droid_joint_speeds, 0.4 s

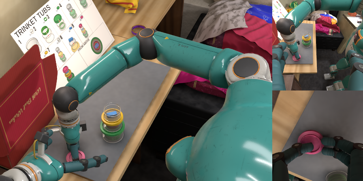R joints 87 43 -75 89 -97 81 -59, 503 -99 22, -1 1 -100, 54 -84 -1, 14, tips 0 -16 130, 12 15 130, -12 15 130. L joints 56 45 -5 111 -64 87 -120, 394 78 305, -18 -89 -43, -98 16 7, 126, tips 0 75 145, 12 -74 147, -12 -74 147. Torso joints 461. Base. Camera 80 581 1048, 22 -68 -70, -95 -32 1

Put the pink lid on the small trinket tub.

[-0.01, -0.01, -0.01, -0.01, -0.01, -0.01, 0.00, 0.94, 0.000, 0.011, -0.001, 0.000, -0.010, 0.001, 0.000, -0.012, -0.001, 0.00, 0.00, 0.00, 0.00, 0.00, 0.00, 0.00, 0.00, 0.000, 0.000, 0.000, 0.000, 0.000, 0.000, 0.000, 0.000, 0.000, 0.000, 0.000, 0.000, 0.000]
